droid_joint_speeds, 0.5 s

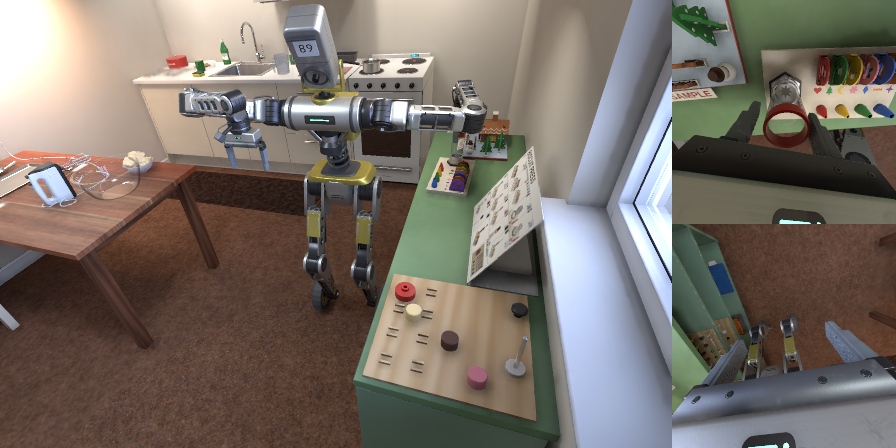R joints 116 44 -91 112 -66 98 -111, 373 -155 306, 0 0 -100, 0 -100 0, 110. L joints -50 81 -133 96 -85 -94 -122, -290 470 145, 0 0 -100, 95 -33 0, 64. Torso joints 430. Base. Camera 1291 518 831, -74 -32 -59, -32 94 -10

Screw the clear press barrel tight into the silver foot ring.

[0.00, 0.00, 0.00, 0.00, 0.00, 0.00, 0.00, 0.00, -0.05, 0.01, 0.07, 0.00, -0.02, 0.02, 2.02, 0.42, 0.000, 0.000, 0.000, 0.000]
